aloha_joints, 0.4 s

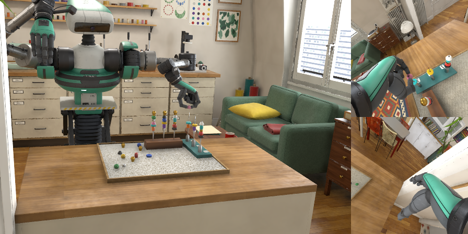R joints 111 40 -68 87 -107 96 -138, 574 -175 424, 0 0 -100, 100 0 0, 96, tips 15 -12 123, 21 106 124, 4 106 125, -13 107 122, -28 104 102. L joints 115 89 -108 130 56 -107 128, 401 422 186, 17 -1 -98, -2 -100 0, 6, tips 18 -32 107, 18 -60 108, 6 -44 66, -10 -42 59, -22 -40 53. Torso joints 286. Base. Camera 1923 -144 563, -92 30 -25, 30 95 5
[2.007, 1.549, -1.885, 2.268, 0.984, -1.866, 2.231, 0.06, 0.018, -0.032, 0.107, 0.018, -0.060, 0.108, 0.006, -0.044, 0.066, -0.010, -0.042, 0.059, -0.022, -0.040, 0.053, 1.930, 0.704, -1.185, 1.513, -1.869, 1.682, -2.405, 1.00, 0.015, -0.012, 0.123, 0.021, 0.106, 0.124, 0.004, 0.106, 0.125, -0.013, 0.107, 0.122, -0.028, 0.104, 0.102, 0.286, 0.000, 0.000, 0.000]

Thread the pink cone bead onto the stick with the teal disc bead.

[1.985, 1.597, -1.894, 2.293, 0.951, -1.849, 2.219, 0.03, 0.017, -0.034, 0.105, 0.018, -0.057, 0.107, 0.006, -0.044, 0.067, -0.010, -0.042, 0.059, -0.021, -0.040, 0.054, 1.930, 0.704, -1.186, 1.513, -1.869, 1.682, -2.405, 1.00, 0.015, -0.012, 0.123, 0.021, 0.106, 0.124, 0.004, 0.106, 0.125, -0.013, 0.107, 0.122, -0.028, 0.104, 0.102, 0.286, 0.000, 0.000, 0.000]
